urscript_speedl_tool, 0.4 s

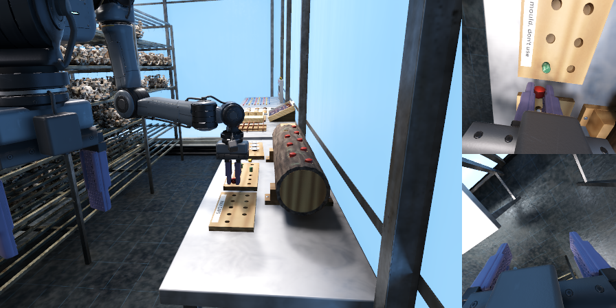R -193 149 292, 0 100 0, -50 0 -87, 94. L -4 338 883, 0 100 -1, 99 0 -17, 16. Base. Camera 381, -1 28 96, 100 4 0

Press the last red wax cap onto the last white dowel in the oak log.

speedl(in_tool([0.000, 0.000, 0.000, 0.00, 0.00, 0.00]), a=5) # right
rq_move(0) # right
speedl(in_tool([0.179, -0.048, -0.044, 0.05, -0.07, 0.63]), a=5) # left
rq_move(255) # left
set_base([0.000, 0.000, 0.000])
